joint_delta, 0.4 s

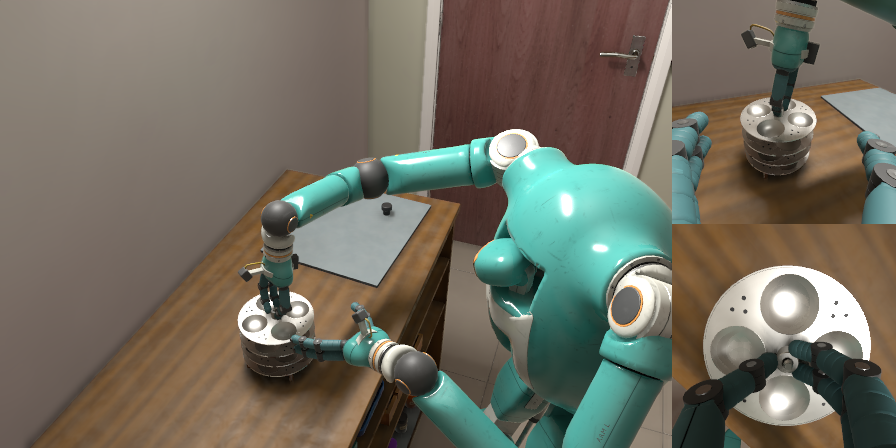R joints 74 40 -47 76 -113 96 -65, 578 -168 150, 12 2 -99, 32 -95 1, 9, tips 0 -13 145, 12 12 146, -12 14 146. L joints 35 30 -26 116 -122 45 -102, 487 -24 220, 47 -85 -25, -87 -49 1, 126, tips 0 75 145, 12 -74 147, -12 -74 147. Torso joints 479. Base. Camera 627 840 1091, -15 -80 -58, -98 20 -3

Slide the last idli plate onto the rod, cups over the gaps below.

R494498496498496492499502t500498500i500502500m500502500 B500500500
